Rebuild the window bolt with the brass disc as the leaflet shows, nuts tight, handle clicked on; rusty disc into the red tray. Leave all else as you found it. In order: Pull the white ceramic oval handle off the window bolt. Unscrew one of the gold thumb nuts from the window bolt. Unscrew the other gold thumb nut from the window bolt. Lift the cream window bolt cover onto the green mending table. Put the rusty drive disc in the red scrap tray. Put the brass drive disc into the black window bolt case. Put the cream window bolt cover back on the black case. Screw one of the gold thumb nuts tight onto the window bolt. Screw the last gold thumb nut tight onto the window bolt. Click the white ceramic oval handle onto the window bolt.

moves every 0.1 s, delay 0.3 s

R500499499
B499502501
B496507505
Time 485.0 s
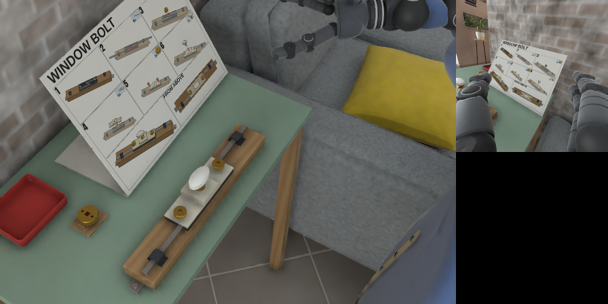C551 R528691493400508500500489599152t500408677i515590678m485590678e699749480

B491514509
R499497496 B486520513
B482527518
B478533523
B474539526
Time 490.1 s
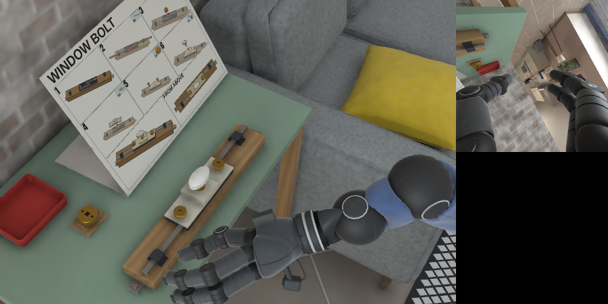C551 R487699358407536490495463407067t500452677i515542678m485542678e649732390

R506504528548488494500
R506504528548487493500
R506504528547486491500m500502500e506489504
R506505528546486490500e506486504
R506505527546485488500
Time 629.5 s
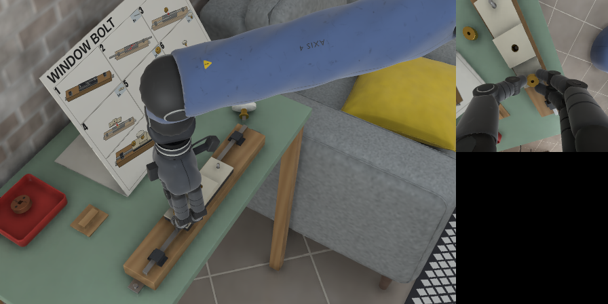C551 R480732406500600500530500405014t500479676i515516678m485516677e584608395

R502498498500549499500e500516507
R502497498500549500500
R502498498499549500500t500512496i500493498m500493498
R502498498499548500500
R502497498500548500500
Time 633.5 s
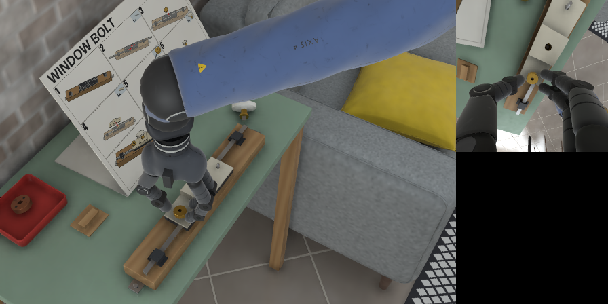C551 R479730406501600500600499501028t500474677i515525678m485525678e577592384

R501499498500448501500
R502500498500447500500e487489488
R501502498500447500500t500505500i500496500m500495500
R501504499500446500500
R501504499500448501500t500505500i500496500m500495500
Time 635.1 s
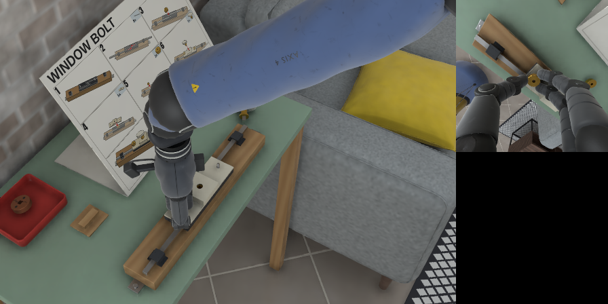C551 R480732405501600500491500600014t500481677i515519678m485518678e567578370

R500498500500553500500t500511496i500492498
R500498500500553500500t500512495
R501498500500553499500
R501498500500553499500i500492497
R501498500500553500500
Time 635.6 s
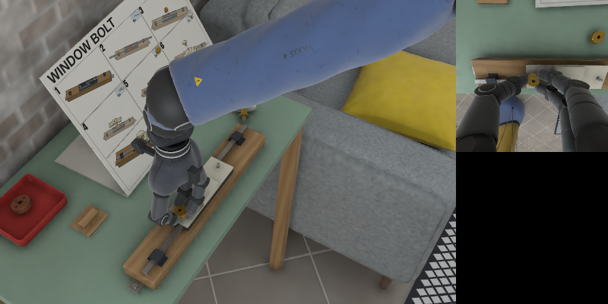C551 R479732405500600500573500568014t500481677i515518678m485517678e574587380

R502498500500553500500e508524517
R502498500500553499500
R502498500500553499500
R503498499500552500500
R503497499500551500500
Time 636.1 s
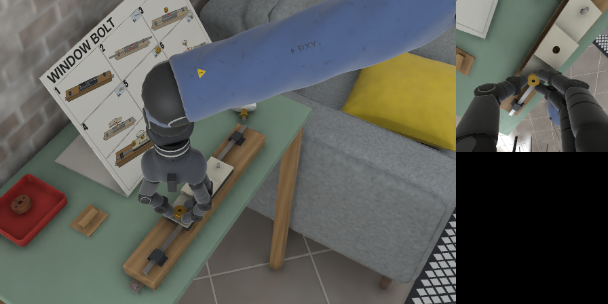C551 R479732406500600500598500478013t500481676i515518677m485516677e579597388

R503497499499550499500
R503498499499550499500
R503497498500550499500
R503497498500551499500
R503498498500551500500e503519510
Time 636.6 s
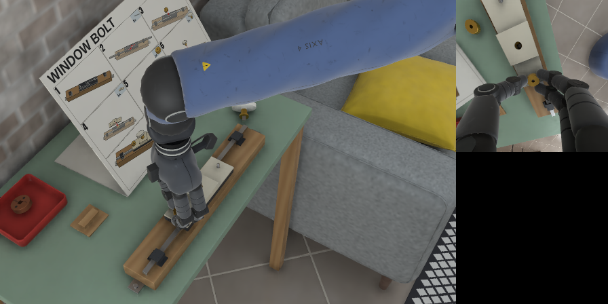C551 R479732406500600499539499408014t500480676i515518677m485516678e583606394

R503497497500551500500
R503497497499550500500
R502497497499550500500
R502497497499549500500
R502497497499549500500
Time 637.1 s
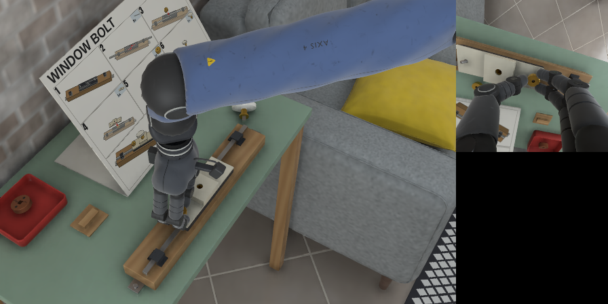C551 R480732406499600500449500414014t500481676i515518677m485517678e586614398

R501497497499549500500e498513505
R500497496500549500500
R500497497500548500500
R500497497499548500500
R500497497499548500500t500508497i500494498m500494498e497512504
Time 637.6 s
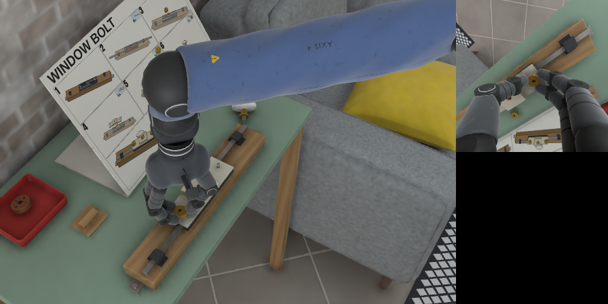C551 R481732406499600500401499488013t500482676i515519678m485517678e587619401

R499497498500548500500t500502499i500498499m500498499
R499497498500548500500t500499500i500501500m500501500
R500497498500534500500t500498500i500502500m500503500
R500497499500511500500t500497500i500504500m500504500e498498499
R500496499500486500500t500496500i500505500m500505500
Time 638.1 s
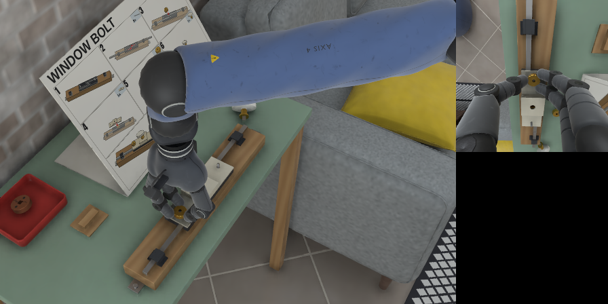C551 R480732405500600500428500569015t500480677i515519678m485517678e587623402

R501494499500466501500t500496500m500505500
R502493499500454500500i500502500m500503500
R502493500500451500500
R501495499501450500500
R501497500501450500500
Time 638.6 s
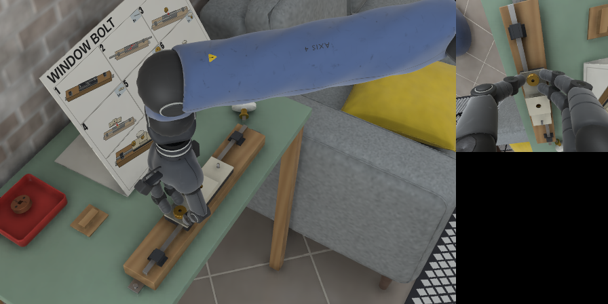C551 R480731405500600500420500560026t500475677i515524678m485524678e587620401

R500497500500450500500e497494497
R500498500500450500500
R501498500500450500500
R501497499500450501500
R500497499500450501500
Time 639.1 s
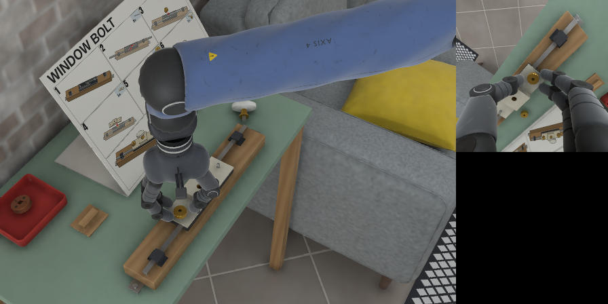C551 R480730406500600500404500472027t500474677i515524678m485524678e586614398

R500498499501450500500
R500499500501450500500
R500498499501450500500
R500498499500450501500
R500498499500450501500e493491494
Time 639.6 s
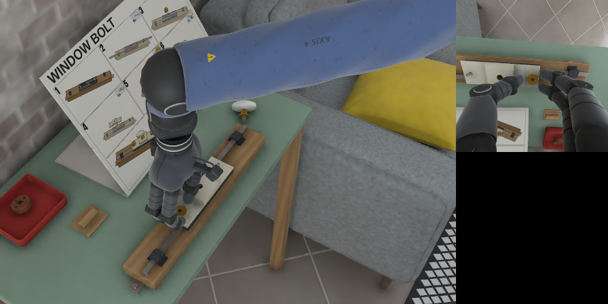C551 R480729406500600500464500407027t500474677i515524678m485524678e584607394

R501499499500450500500
R500498499501450500500
R500497498501449501500
R500497498500448501500
R501498498500448500500
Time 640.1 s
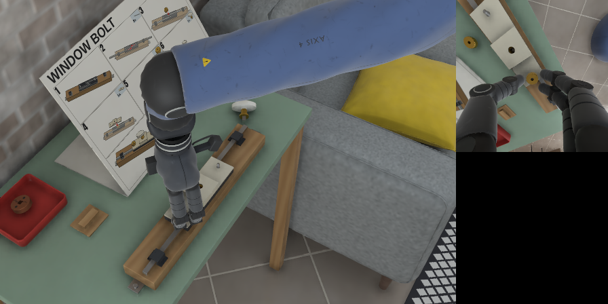C551 R480730406501600499553499415027t500474677i515524678m485524678e581599389

R500499499501448500500
R500498498500448500500
R501498498500449501500
R501498498500449501500
R501498498500448501500e488488487
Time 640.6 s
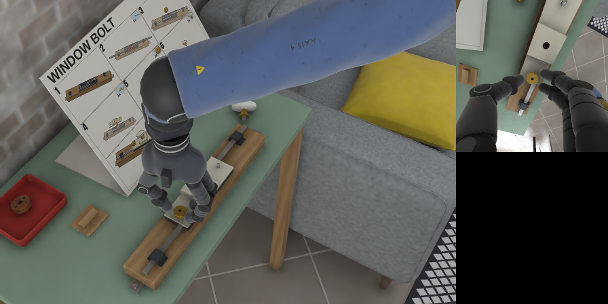C551 R479730406501600500600499495027t500474677i515524678m485524678e575589381

R501499498500447500500
R502501498501446500500
R501502498501446501500t500505500i500496500m500495500
R501503498500446501500
R502504499500451500500t500505500i500496500m500495500
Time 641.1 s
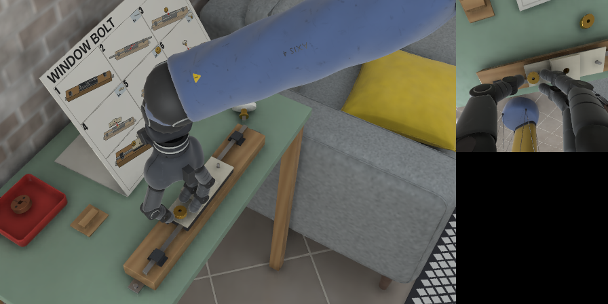C551 R479730405501600500561499580027t500474677i515524678m485524678e568580372

R501502499500470500500t500505500i500496500m500495500
Ri500495500m500499500
R501498500500499501500t500502499i500499500m500498499
Rt500506497i500496498m500495498
R501499499500500500500t500511495i500493497m500492497
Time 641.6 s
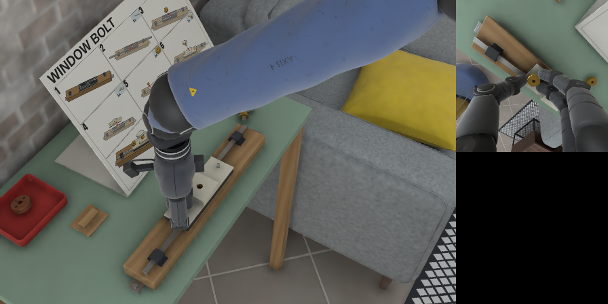C551 R480732405501600501489499599016t500480677i515520678m485519678e563575365

Rt500512495m500492497
R500498499500505500500m500492497
R500498499500524500500i500493498
R500498499500543500500t500510497i500494498m500492498
R500497500500551500500t500508497i500495498m500494498e514521524
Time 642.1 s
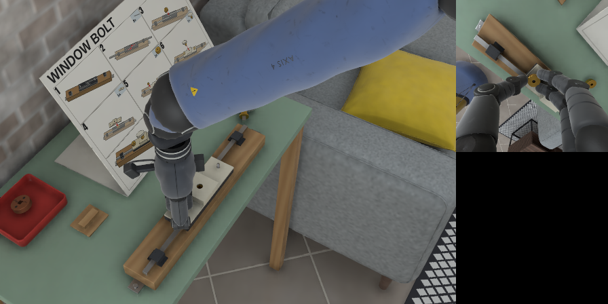C551 R480732405500600500489500599014t500481676i515518677m485518678e563576366

R500497500500553500500t500509497m500493498
R501498500500553500500t500511496i500494498m500492498
R501498500500553500500i500494498m500492497
R501497500500552500500t500512495
R501497500500552499500
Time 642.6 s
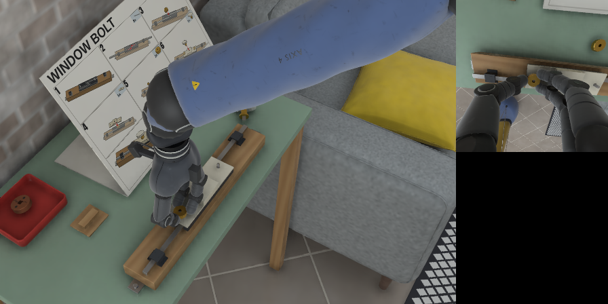C551 R479732405500600500565500576014t500481676i515518677m485518678e571584376

R502498500500553499500
R502498499500553500500
R502498499500553500500
R502497499500553499500
R503497499500552499500
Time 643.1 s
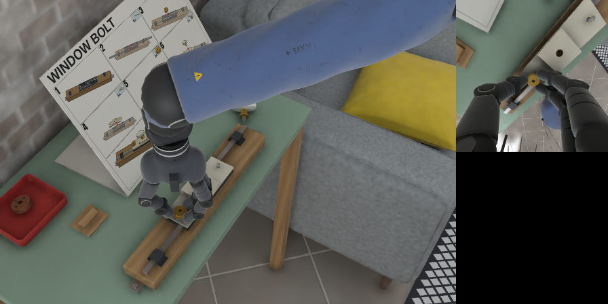C551 R479732406500600500599500490014t500480676i515518677m485517678e577593385

R503497499500550500500
R503497498499550500500
R503497498499550499500
R502497498500551499500
R502497497500551499500
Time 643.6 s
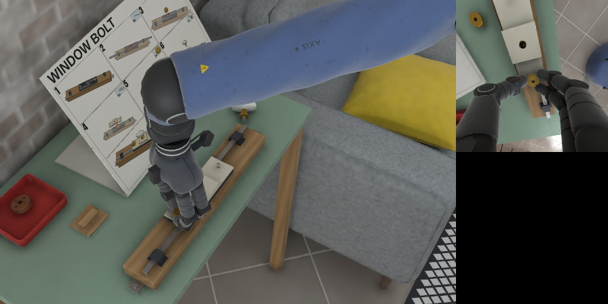C551 R479732406499600500549500413014t500480676i515517677m485517677e582603392

R502497497499550500500
R502497497499550500500
R502497497500550500500e502518509
R502497497500550500500
R501497497500549500500
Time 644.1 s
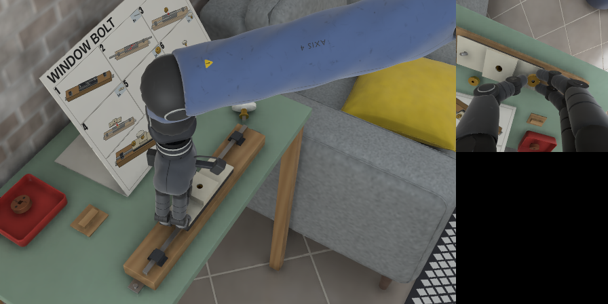C551 R480732406500600500459499409014t500480676i515517677m485517678e585610396

R500497497499548500500
R500497497499548500500
R500497497500549500500
R500497498500549500500
R500497498500548500500e499513505
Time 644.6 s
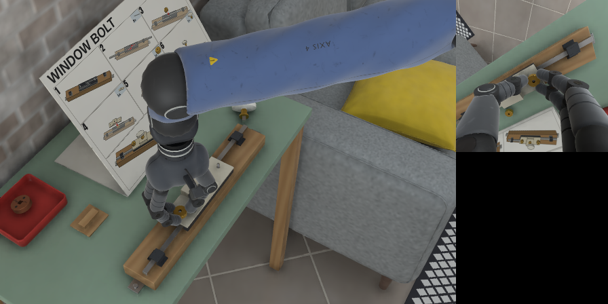C551 R481732406500600500403500476014t500481676i515518677m485518678e587617400

R499497498500548500500t500506498i500497499m500496499
R500497499500549500500t500501500i500499500m500500501
R499497499500545500500t500499500i500501500m500502500
R500497499t500498500i500503500m500503500
R501497499500500501500t500497499i500504499m500504499e499497499
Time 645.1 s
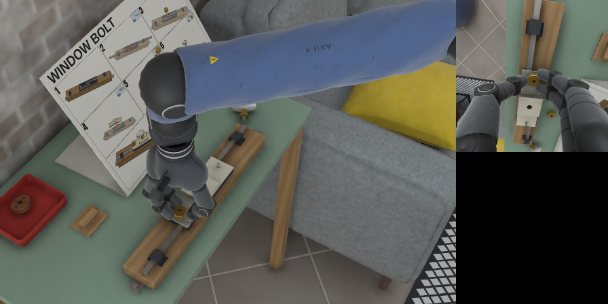C551 R480732405500600500421500561015t500481676i515518677m485518678e587621401

R501495499500477501500i500504500
R501493499500461500500t500498500
R501493499500453500500t500498500m500502500
R502495499500450500500i500502500
R502495500501450500500t500498500
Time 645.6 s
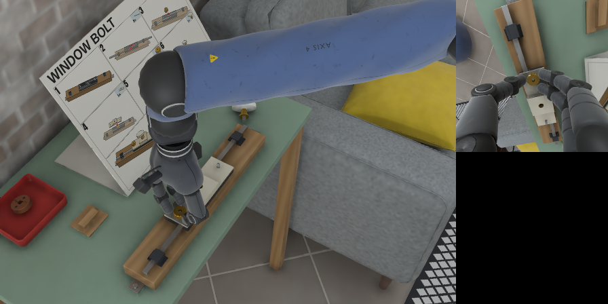C551 R480731405500600500427500568023t500477676i515522677m485522678e587619400

R501496500501450500500
R500497500500450500500e497494497
R500498500500450500500
R501499500500450500500
R500498499500450501500
